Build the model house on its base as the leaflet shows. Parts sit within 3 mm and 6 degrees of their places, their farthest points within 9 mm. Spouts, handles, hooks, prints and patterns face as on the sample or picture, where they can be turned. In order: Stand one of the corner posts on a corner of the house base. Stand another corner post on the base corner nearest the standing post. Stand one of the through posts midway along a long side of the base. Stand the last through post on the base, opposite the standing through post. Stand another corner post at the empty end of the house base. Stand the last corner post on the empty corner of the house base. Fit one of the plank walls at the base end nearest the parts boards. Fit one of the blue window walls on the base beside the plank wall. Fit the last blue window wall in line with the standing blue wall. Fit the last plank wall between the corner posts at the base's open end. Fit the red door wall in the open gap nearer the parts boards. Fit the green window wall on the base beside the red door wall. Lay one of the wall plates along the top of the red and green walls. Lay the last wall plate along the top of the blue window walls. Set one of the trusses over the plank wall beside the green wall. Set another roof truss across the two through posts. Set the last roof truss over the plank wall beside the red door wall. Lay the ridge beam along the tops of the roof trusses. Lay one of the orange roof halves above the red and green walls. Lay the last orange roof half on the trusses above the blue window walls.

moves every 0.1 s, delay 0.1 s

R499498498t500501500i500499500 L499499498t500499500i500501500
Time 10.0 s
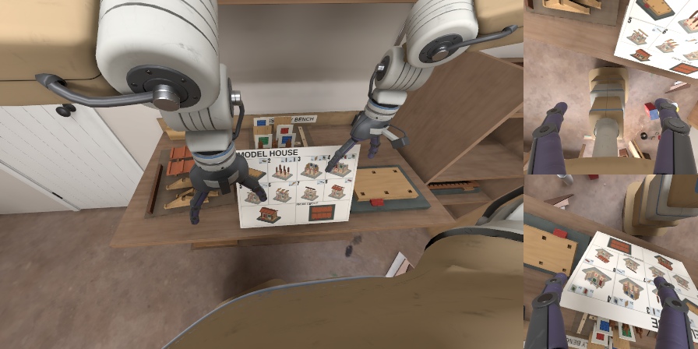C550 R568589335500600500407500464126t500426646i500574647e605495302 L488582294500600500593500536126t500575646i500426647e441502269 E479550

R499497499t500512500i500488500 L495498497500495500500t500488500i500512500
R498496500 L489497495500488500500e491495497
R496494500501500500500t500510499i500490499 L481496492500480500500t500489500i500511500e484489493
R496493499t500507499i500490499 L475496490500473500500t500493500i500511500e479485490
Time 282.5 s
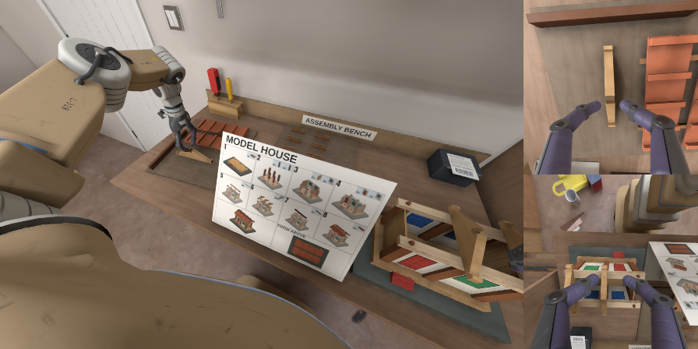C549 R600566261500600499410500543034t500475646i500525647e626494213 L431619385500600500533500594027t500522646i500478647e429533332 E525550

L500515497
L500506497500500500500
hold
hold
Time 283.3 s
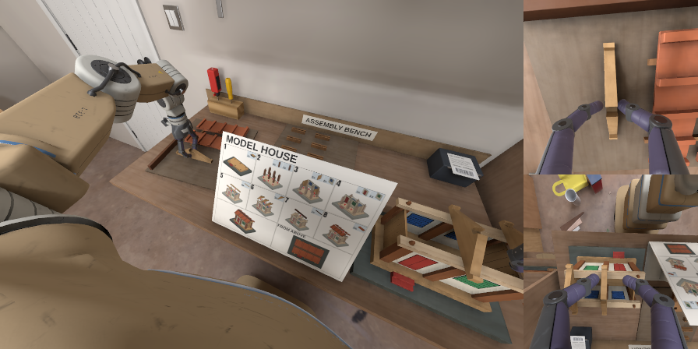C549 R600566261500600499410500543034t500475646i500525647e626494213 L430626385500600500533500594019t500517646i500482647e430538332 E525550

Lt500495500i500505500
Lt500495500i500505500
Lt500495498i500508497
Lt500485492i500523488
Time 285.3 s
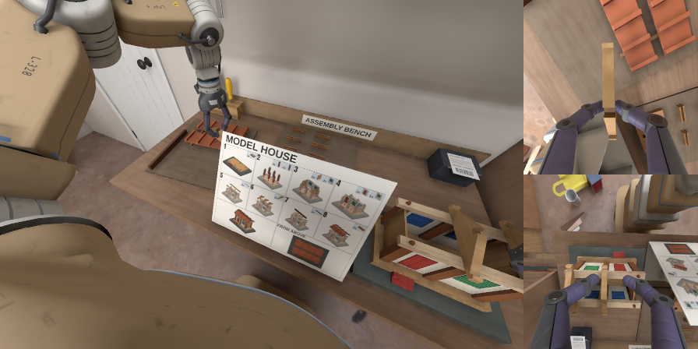C549 R600566261500600499410500543034t500475646i500525647e625494213 L471591373499600501570500571009t500512645i500486646e439512328 E525550

L548480488500513499500
L539484490500510499500
L527489493500507500500e531495491
L513494496500504500500e519496493
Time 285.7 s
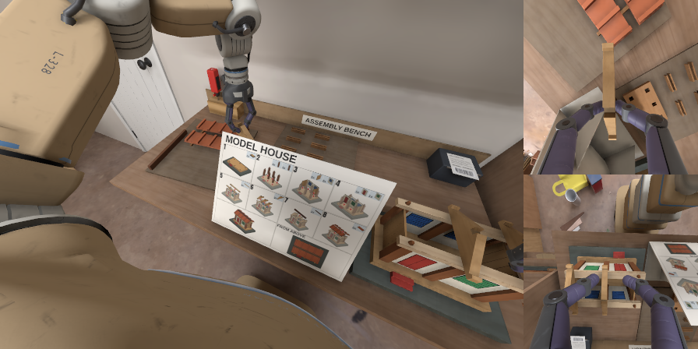C549 R600566261499600499410500543034t500475646i500525647e625494213 L489584369499600501581500559009t500512645i500486646e455508325 E525550

hold
hold
L498499499
hold
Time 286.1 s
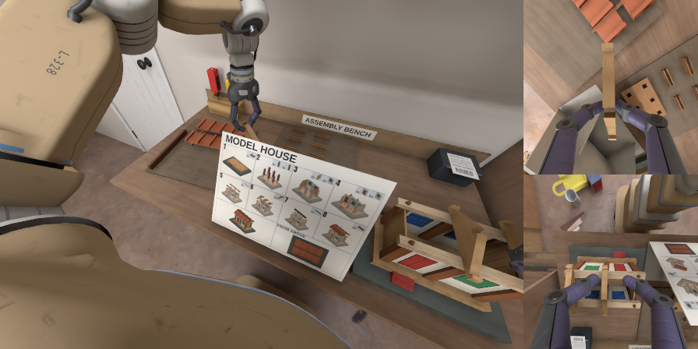C549 R600566260499600499410500543034t500475646i500525647e625494213 L492583368499600501582500557009t500512645i500486646e459506323 E525550

B501498493
B502495480
B503491465
B503487452
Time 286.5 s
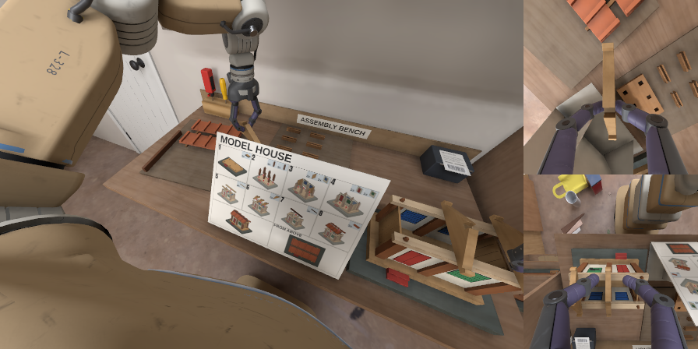C550 R600566260500600499410500543034t500475646i500525647e626494214 L492583368500600501582500557009t500512645i500486646e458506322 E525550

B504484441
L500498497500500500500 B505483433
B505481427
B505480425
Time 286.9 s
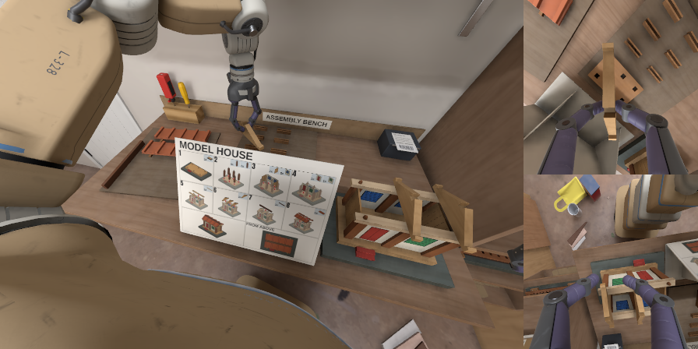C549 R600566260499600499410500543034t500475646i500525647e625494216 L492583368500600501582500557009t500512645i500486646e455506322 E525550

B505481427
B505482432
B504484438
B504487449
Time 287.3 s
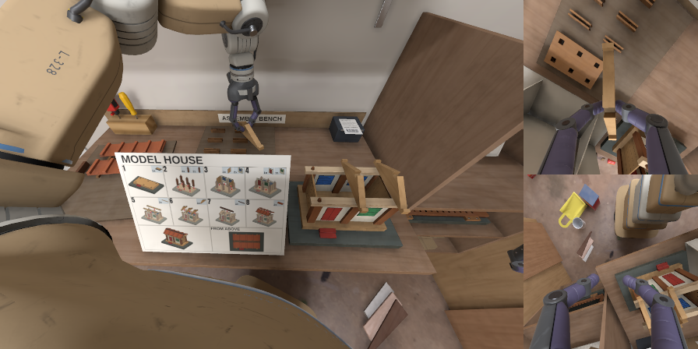C549 R600566260499600500410500543034t500475646i500525647e624494216 L492583368499600501582500557009t500512645i500486646e455506322 E525550

B503490462
B502494477
hold
hold
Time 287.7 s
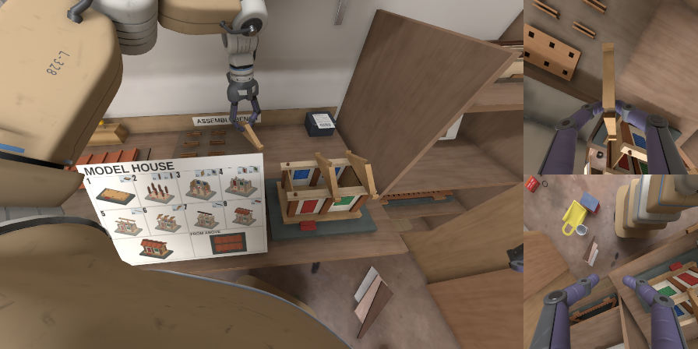C549 R600566261499600500410499543034t500475646i500525647e624494213 L491583369499600501582500557009t500512645i500486646e457506323 E525550

hold
hold
hold
L508497489500503500500
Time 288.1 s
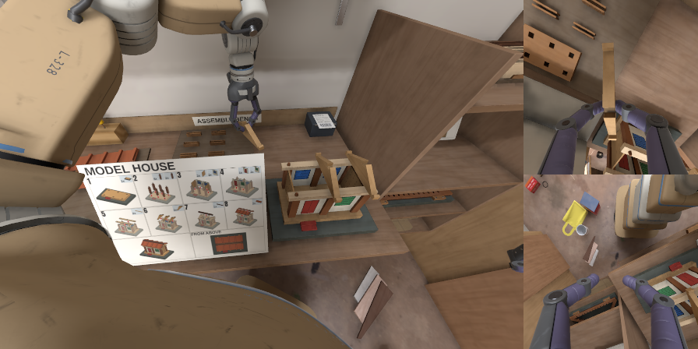C549 R600566260499600499410500543034t500475646i500525647e625494213 L492583368500600501582500557009t500512645i500486646e459506323 E525550

L517494478500507500500
L527492469500511501500
L535492464499513501500
L541494463499515501500
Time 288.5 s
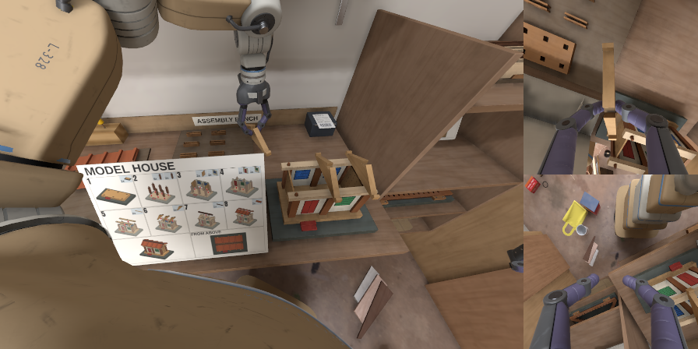C549 R600566260499600499410500543034t500475646i500525647e625494213 L501581359499600501588501547009t500512645i500486646e460503321 E525550

L544497466499515501500
L546499468499515501500
L545499467500515501500
L533500464500514501500
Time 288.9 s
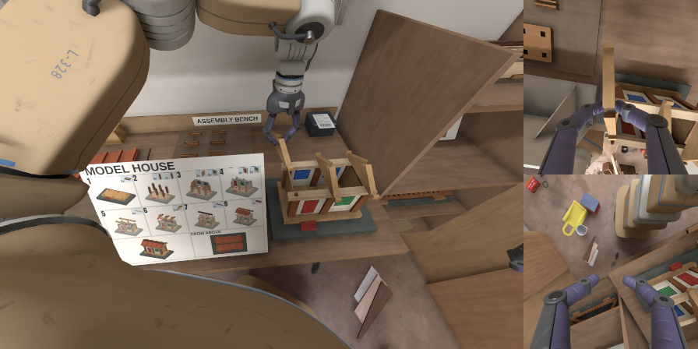C549 R600566261499600499410500543034t500475646i500525647e625494213 L520580345497600500596503526009t500512645i500486646e474502315 E525550

L520500461500512500500
L504500463499509500500e496489495
L495502467499506500500
L493508478
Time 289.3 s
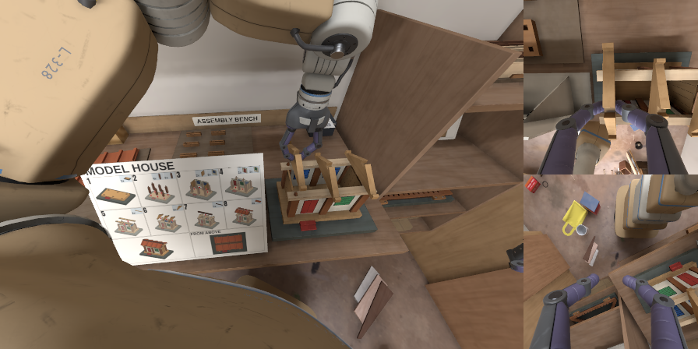C549 R600566261499600499410500543034t500475646i500525647e625494213 L527581330495600501599505510009t500512645i500486646e479500309 E525550

L496512490
L498509498
hold
hold
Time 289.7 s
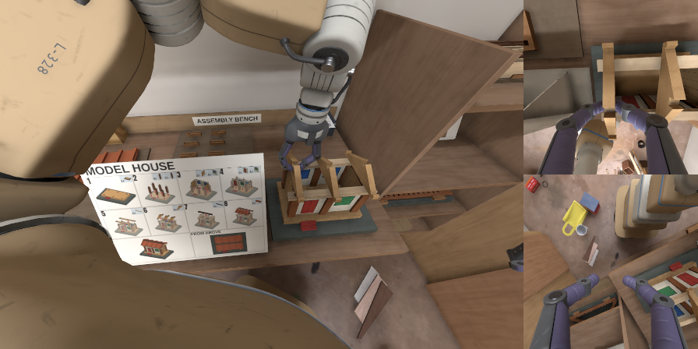C549 R600566261499600499410500543034t500475646i500525647e625494213 L527585326495600500599505509009t500512645i500486646e477500311 E525550

hold
hold
hold
L497499501
hold
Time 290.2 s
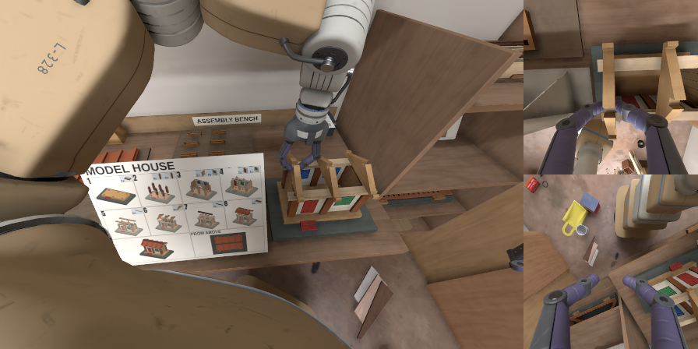C549 R600566261499600499410500543034t500475646i500525647e625494213 L526585326495600500599505509009t500512645i500486646e477500311 E525550

hold
hold
L498503499
L498506498500501500500t500475486i500539475
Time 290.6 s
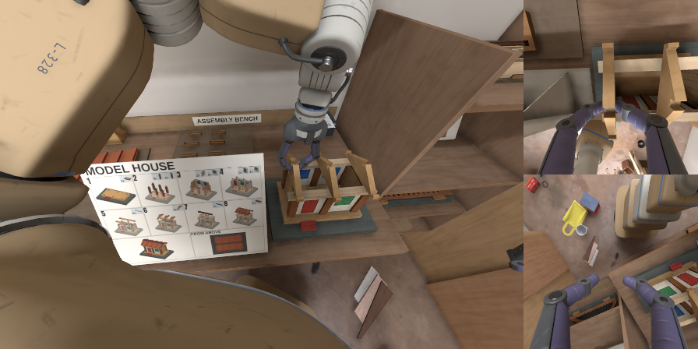C549 R600566261499600499410500543034t500475646i500525647e625494213 L526585327495600500599505509009t500512645i500486646e477500312 E525550

L498508498
L498508499
L498508499
L499508499
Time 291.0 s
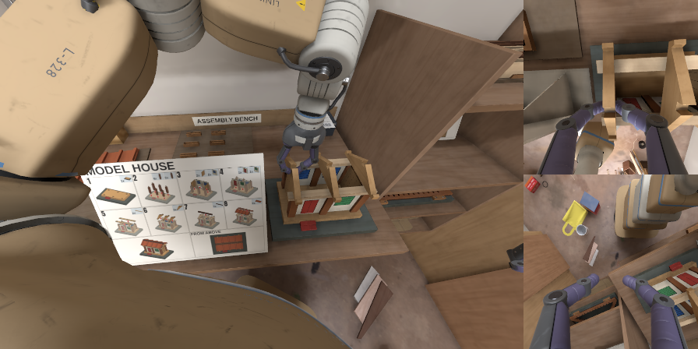C549 R600566261499600499410500543034t500475646i500525647e625494213 L526588327495600500600505508009t500512645i500486646e477502313 E525550

L499506499
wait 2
L498501499t500487494i500522490
L498500499t500501500i500501500
L498499499t500502500i500498500
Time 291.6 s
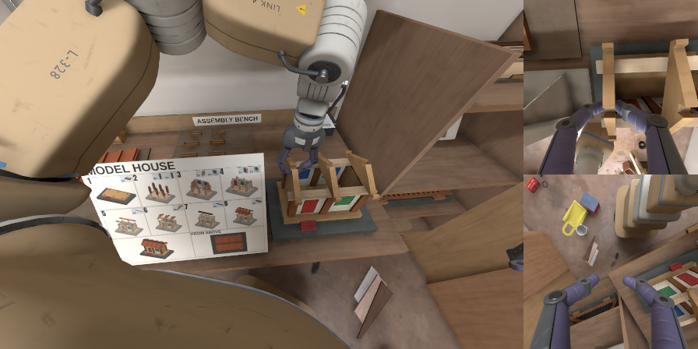C549 R600566261499600499410500543034t500475646i500525647e625494214 L526589327495600500600505508010t500512645i500486646e477503313 E525550

L499498499t500503500i500496500
L499490499t500506500i500494500
L498481499t500507500i500494500
L498477500t500505501i500496501
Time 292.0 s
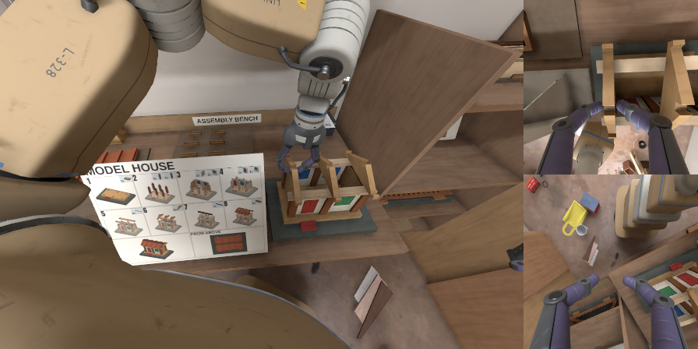C549 R600566261499600499410500543034t500475646i500525647e625494213 L526587327495600500600505508020t500518645i500481646e477502312 E525550

L499478505
L499485517500501500500
L499492528t500501500i500501500
L495500532500501500500
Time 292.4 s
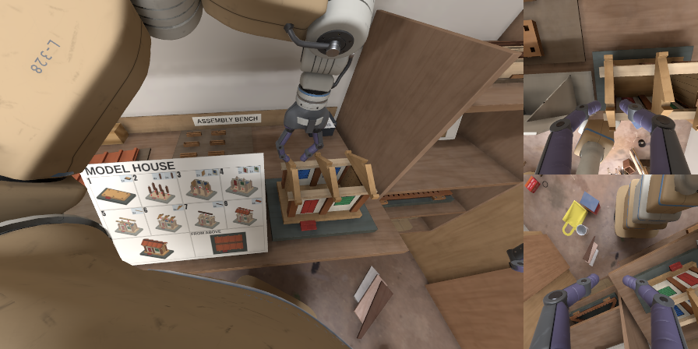C549 R600566261499600500410500543034t500475646i500525647e625494213 L526579332495600500600505508027t500521646i500478647e478498310 E525550

L488505532
L476510530501501499500
L465514529501502499500
L457516527
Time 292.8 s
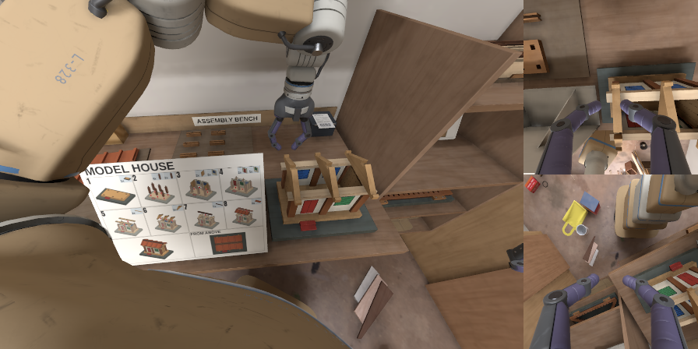C549 R600566261499600499410500543034t500475646i500525647e625494213 L520583345496600500600504506027t500522646i500478647e477502312 E525550

L455516524500502500500
L455516521500502500500e466510520
L455516520501502499500e465511519
L454515519e465513517
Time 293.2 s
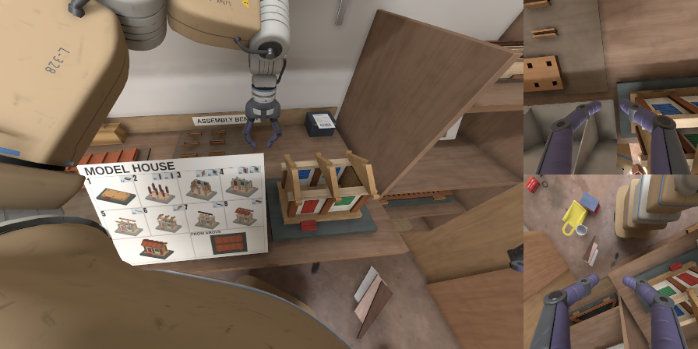C549 R600566261499600500410500543034t500475646i500525647e625494213 L502590355496600500600504503027t500522646i500478647e463504321 E525550

L453515518500501500500e468514514
L455515517500502500500
L459514516e473513508
L467511511500501500500e480512506
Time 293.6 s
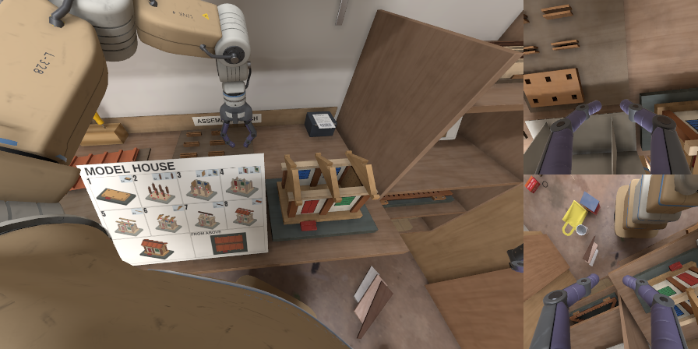C549 R600566260499600499410500543034t500475646i500525647e625494213 L483597364497600501600503501027t500522646i500478647e448509327 E525550

L476507507500501500500
L487503503
hold
L500499499
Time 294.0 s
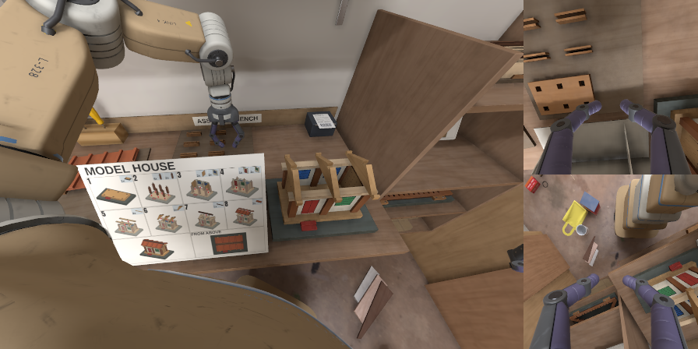C549 R600566260499600499410500543034t500475646i500525647e626494213 L475600367498600500600502500027t500522646i500478647e441512328 E525550

hold
hold
B497505504
B491513512
